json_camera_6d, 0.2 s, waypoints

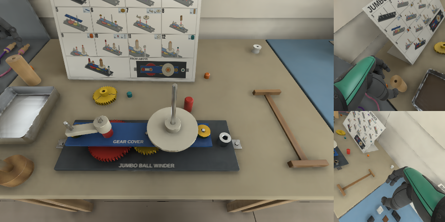R 457 -126 158, -9 64 76, -43 -71 55, 39, tips 15 20 125, 24 74 126, 7 74 125, -10 41 66, -22 39 59. L -443 -172 431, 17 68 71, -51 68 -53, 34, tips 15 -13 124, 15 -80 125, 6 -44 75, -10 -40 66, -21 -39 60. Base. Head 0 34. Camera 353, 0 -61 -79
{"right": {"position": [0.457, -0.126, 0.158], "rotation": [-0.897, 0.283, -0.341, -0.435, -0.711, 0.552], "gripper": 0.039, "thumb": [0.015, 0.020, 0.125], "index": [0.024, 0.074, 0.126], "middle": [0.007, 0.074, 0.125], "ring": [-0.010, 0.041, 0.066], "little": [-0.022, 0.039, 0.059]}, "left": {"position": [-0.443, -0.172, 0.431], "rotation": [0.844, 0.270, -0.464, -0.508, 0.683, -0.526], "gripper": 0.034, "thumb": [0.015, -0.013, 0.124], "index": [0.015, -0.080, 0.125], "middle": [0.006, -0.044, 0.075], "ring": [-0.010, -0.040, 0.066], "little": [-0.021, -0.039, 0.060]}, "base": [0.000, 0.000, 0.000], "head": [0.001, 0.601]}

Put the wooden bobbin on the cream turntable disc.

{"right": {"position": [0.456, -0.126, 0.158], "rotation": [-0.897, 0.283, -0.340, -0.434, -0.711, 0.553], "gripper": 0.039, "thumb": [0.015, 0.020, 0.125], "index": [0.024, 0.074, 0.126], "middle": [0.007, 0.074, 0.125], "ring": [-0.010, 0.041, 0.066], "little": [-0.022, 0.039, 0.058]}, "left": {"position": [-0.439, -0.159, 0.442], "rotation": [0.849, 0.268, -0.455, -0.501, 0.683, -0.532], "gripper": 0.035, "thumb": [0.015, -0.013, 0.124], "index": [0.015, -0.080, 0.125], "middle": [0.006, -0.043, 0.074], "ring": [-0.010, -0.040, 0.066], "little": [-0.021, -0.038, 0.060]}, "base": [0.000, 0.000, 0.000], "head": [0.000, 0.601]}
